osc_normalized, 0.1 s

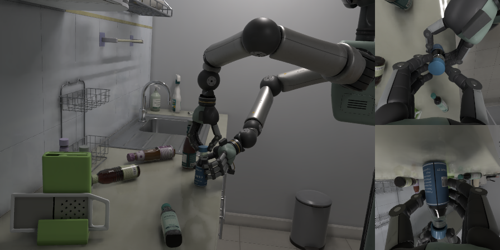R 516 292 64, 44 81 -38, -88 48 1, 39, tips 0 -30 144, 23 27 147, 0 27 147, -23 24 146. L 518 294 149, 0 0 -100, -100 0 0, 30, tips 0 23 145, 23 -17 146, 0 -25 147, -23 -17 145. Base. Camera 97 1441 502, 38 -90 -22, -91 -41 6

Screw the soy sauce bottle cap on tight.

[0.000, 0.000, 0.000, 0.000, 0.000, 0.000, 0.61, 0.000, 0.000, 0.000, 0.000, 0.000, 0.000, 0.000, 0.000, 0.000, 0.000, 0.000, 0.000, 0.000, 0.002, 0.010, 0.003, -0.005, -0.183, 0.76, 0.000, 0.000, 0.000, 0.000, 0.000, 0.000, 0.000, 0.000, 0.000, 0.000, 0.000, 0.000, 0.000, 0.000, 0.000]
